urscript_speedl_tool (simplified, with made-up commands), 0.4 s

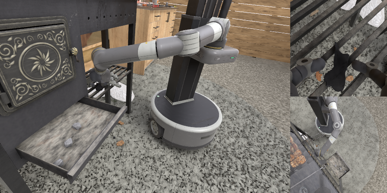R -247 477 831, -24 82 52, 91 0 41, 52, tips 0 -39 162, 30 124 157, 0 36 164, -30 124 157. Camera 470, 5 54 84, 100 -10 0

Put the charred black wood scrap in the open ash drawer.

speedl(in_tool([-0.003, 0.000, 0.006, 0.00, 0.00, 0.00]), a=5)
rq_move(187)
set_thumb([0.000, 0.021, -0.010])
set_index([0.000, 0.000, 0.000])
set_middle([0.000, -0.021, -0.010])
set_ring([0.000, 0.000, 0.000])
